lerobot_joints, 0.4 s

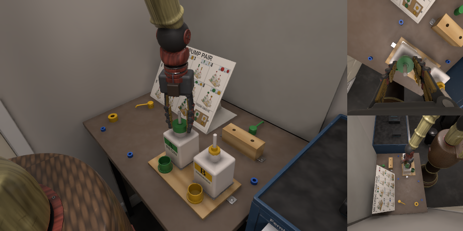R joints -32 19 43 94 0 24 165, 456 263 166, 0 0 -100, 73 -69 0, 49. Torso joints 417. Base. Camera 193 -232 610, 36 72 -59, 87 -49 -8
{"j1.pos": -31.7, "j2.pos": 19.2, "j3.pos": 43.1, "j4.pos": 93.7, "j5.pos": 0.0, "j6.pos": 23.9, "j7.pos": 165.0, "grip.pos": 37, "t1.pos": 417.0, "forward.pos": 0.0, "left.pos": 0.0, "turn_left.pos": 0.0}

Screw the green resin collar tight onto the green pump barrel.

{"j1.pos": -31.7, "j2.pos": 19.4, "j3.pos": 43.2, "j4.pos": 93.6, "j5.pos": 0.0, "j6.pos": 23.6, "j7.pos": 165.2, "grip.pos": 45, "t1.pos": 416.9, "forward.pos": 0.1, "left.pos": 0.0, "turn_left.pos": 0.0}
